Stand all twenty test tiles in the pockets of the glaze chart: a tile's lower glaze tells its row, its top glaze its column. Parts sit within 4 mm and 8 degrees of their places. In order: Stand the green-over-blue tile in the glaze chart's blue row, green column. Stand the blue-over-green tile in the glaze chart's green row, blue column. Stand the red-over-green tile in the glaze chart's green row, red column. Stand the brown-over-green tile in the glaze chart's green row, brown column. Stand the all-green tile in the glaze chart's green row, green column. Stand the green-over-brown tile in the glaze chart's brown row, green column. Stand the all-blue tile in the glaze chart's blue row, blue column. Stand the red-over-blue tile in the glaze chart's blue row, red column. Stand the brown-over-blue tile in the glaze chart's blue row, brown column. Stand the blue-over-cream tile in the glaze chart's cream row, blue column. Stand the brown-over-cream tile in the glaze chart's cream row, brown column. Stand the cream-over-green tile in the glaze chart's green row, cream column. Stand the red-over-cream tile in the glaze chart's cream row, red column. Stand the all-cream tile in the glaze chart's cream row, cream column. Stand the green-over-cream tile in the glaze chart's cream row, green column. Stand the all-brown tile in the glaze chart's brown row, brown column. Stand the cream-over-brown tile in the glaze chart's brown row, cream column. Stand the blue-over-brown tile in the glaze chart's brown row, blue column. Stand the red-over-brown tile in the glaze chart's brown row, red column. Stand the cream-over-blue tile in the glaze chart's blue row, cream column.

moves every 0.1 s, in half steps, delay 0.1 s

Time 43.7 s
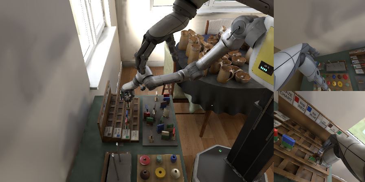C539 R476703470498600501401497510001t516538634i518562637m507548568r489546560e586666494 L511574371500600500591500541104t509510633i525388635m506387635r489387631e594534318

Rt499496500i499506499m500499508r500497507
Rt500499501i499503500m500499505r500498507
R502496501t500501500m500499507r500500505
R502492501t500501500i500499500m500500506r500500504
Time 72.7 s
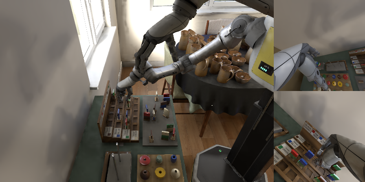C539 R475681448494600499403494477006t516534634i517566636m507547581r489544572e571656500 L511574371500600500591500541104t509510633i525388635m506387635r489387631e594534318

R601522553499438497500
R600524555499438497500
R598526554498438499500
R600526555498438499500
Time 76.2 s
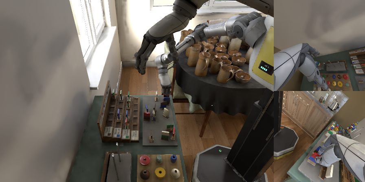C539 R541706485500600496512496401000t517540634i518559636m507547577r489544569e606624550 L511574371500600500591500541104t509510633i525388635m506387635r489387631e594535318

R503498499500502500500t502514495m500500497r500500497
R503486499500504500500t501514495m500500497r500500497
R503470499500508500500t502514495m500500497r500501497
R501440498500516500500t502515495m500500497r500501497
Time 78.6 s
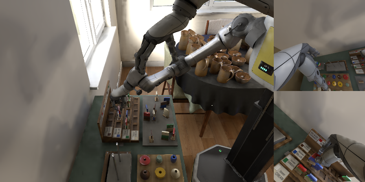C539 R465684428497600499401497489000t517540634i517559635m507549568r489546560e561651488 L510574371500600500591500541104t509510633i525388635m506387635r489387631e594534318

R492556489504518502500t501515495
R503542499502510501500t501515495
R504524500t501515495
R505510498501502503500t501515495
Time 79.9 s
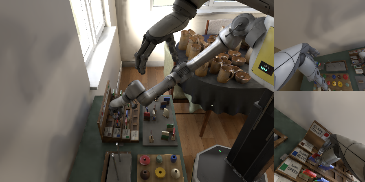C539 R462697426496600500400496503000t517540634i517559635m507549568r489546560e562656477 L511574371500600500591500541104t509510633i525388635m506387635r489387631e594534318

R503508499t501511496i502489496
R503508499t500504499i500496499
R503506499t500499500i500501500
hold
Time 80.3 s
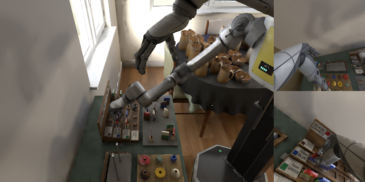C539 R462699426496600500400496503000t517540634i517560636m507549568r489546560e562656476 L511574371500600500591500541104t509510633i525388635m506387635r489387631e594534318

Rt500499500i500501500
hold
Rt500498500i500503500
Rt499495499i499507499m500499503r500499503
Rt499495500i499506500m500498505r500499506
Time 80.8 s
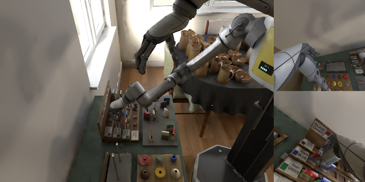C539 R462699426496600500400496503002t516537634i517563636m507548568r489546560e563656476 L511574371500600500591500541104t509510633i525388635m506387635r489387631e594534318

Rt499497500m500499508r500499507
Rr500499506
R504494500t500501500m499501504r500499505
R503490499i500499500m499500502r500499504
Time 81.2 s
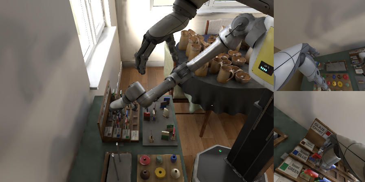C539 R462699426496600500400496503008t516533634i517568636m507547576r489545568e563656476 L511574371500600500591500541104t509510633i525388635m506387635r489387631e594534318

R503482499500496500500m500500502
R504470500500490500500m500500502
R510448503500480500500m500500502
R516430508500468500500m500500502
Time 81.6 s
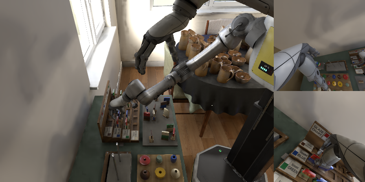C539 R463695426496600500400496498007t516534634i517567636m507547579r489544571e562656478 L511574371500600500591500541104t509510633i525388635m506387635r489387631e594534318

R537432520500454500500
R561444534500442500500
R585466545500438500500e531472621
R596484550499440497500
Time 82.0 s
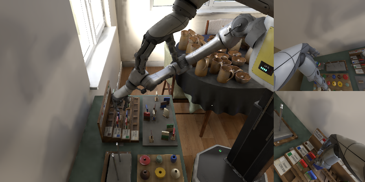C539 R471682431495600499407495464007t516534634i517567636m507547580r489544571e563652493 L511574371500600500591500541104t509510633i525388635m506387635r489387631e594534318

R601496553499440497500
R600498555499440497500
R600502555499440497500
R601502553499440497500
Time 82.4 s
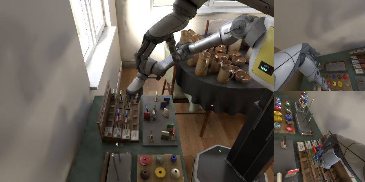C539 R492682442496600498430496428007t516534634i517567636m507547580r489544571e573644519 L511574371500600500591500541104t509510633i525388635m506387635r489387631e594534318

R603502554499440497500
R602500556499442497500
R602502556499442497500e534426563
R600504555499440497500e531434550
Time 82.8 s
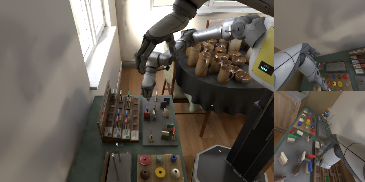C539 R512682454497600497466496406007t516534634i517567636m507547580r489544571e583628538 L511574371500600500591500541104t509510633i525388635m506387635r489387631e594535318

R595518552499438497500e523450535
R587534546500440496500e514474518
R564552533500448496500
R541562522501458498500
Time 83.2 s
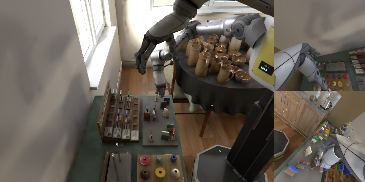C539 R531688464500600496508496400007t516534634i517567636m507547580r489544571e589618547 L511574371500600500591500541104t509510633i525388635m506387635r489387631e594535318

R520554510501474498500
R508536502501486498500
R504516500
R504504500500498500500
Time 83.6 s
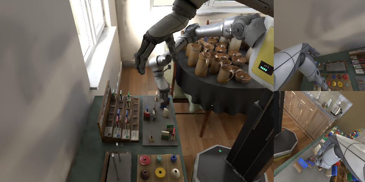C539 R534698466501600496525495403007t516534634i517567636m507547580r489544571e589623544 L510574371500600500591500541104t509510633i525388635m506387635r489387631e594535318

hold
hold
R502506501
R502518501t500501500i500497500
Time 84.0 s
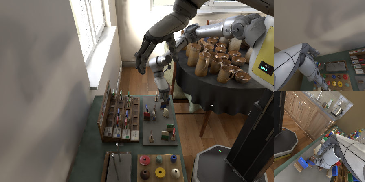C539 R534698466501600495526495403007t516534634i517567636m507547580r489544571e589623544 L511574371500600500591500541104t509510633i525388635m506387635r489387631e594534318

R503526499t501504500i501494500
R503526499502498501500i501494500
R503522499t501504500i501494500
R503516499t501504500i501494500
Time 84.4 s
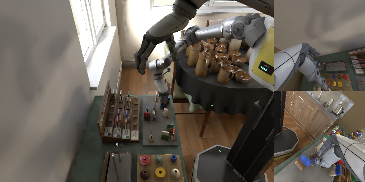C539 R534704466501600496527496404001t516538634i518562636m507547580r489544571e589626543 L511574371500600500591500541104t509510633i525388635m506387635r489387631e594535318

R503510499i500496500
R503506499t500504498i500494497m500500499
Rt501509497i502488495m500500497r500500497
Rt501514495i503484493m500500496
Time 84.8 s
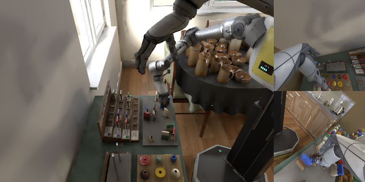C539 R534706466501600496527496404000t517539634i517559636m507547580r489544571e589628542 L511574371500600500591500541104t509510633i525388635m506387635r489387631e594534318

Rt501514495i503485494r500500497
Rt501514495m500500497r500500497
R502496501500502500500t501514495m500500497r500500497
R503486499500504500500t501514496m500500497r500500497
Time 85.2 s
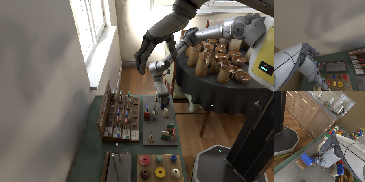C539 R534706466501600496526496404000t517540634i519559636m507547575r489544567e589628542 L511574371500600500591500541104t509510633i525388635m506387635r489387631e594535318

R503472499500508500500t501514496m500500497r500501497
R503446499499518502500t501514495m500500497r500501497
R500424500499528502500t501514495m500500497r500501497
R487422500500536500500t501514495m500500497
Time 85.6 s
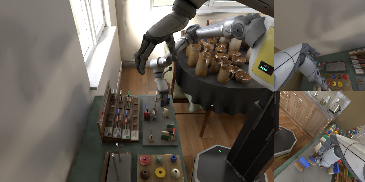C539 R534698466500600496517496402000t517540634i519559636m507547571r489545563e590624544 L510574371500600500591500541104t509510633i525388635m506387635r489387631e594535318

R467432500500544500500t501513495m500501497r500501498
R437456501500552500500t501513495
R416476504500558500500t501514495m500501499r500501499
R404486505500560500500
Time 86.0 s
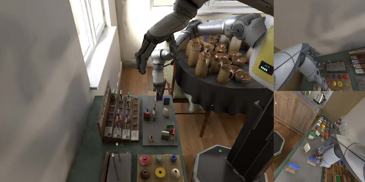C539 R524687467500600496483496402000t517539634i519559636m507548568r489546561e592617548 L511574371500600500591500541104t509510633i525388635m506387635r489387631e594535318

R402490506501562503500
R403490504501562503500
R404490505501560503500
R404490505501560503500
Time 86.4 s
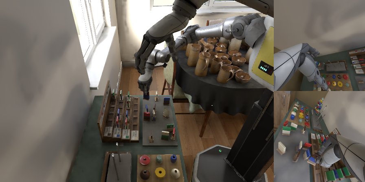C539 R503685468499600497442497418000t517540634i519559636m507548568r489546560e588624543 L511574371500600500591500541104t509510633i525388635m506387635r489387631e594535318

R403490504501562503500
R403490504501562503500
R403490504502562501500
R404494505504560502500
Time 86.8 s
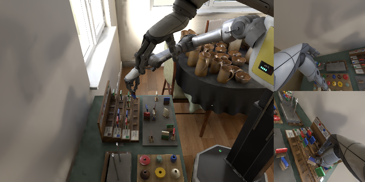C539 R482683469498600497413497451000t517540634i519559636m507548568r489546560e581635532 L511574371500600500591500541104t509510633i525388635m506387635r489387631e594534318

R410498503504560502500
R431520500504554502500
R456542499504544502500
R482554500503532504500
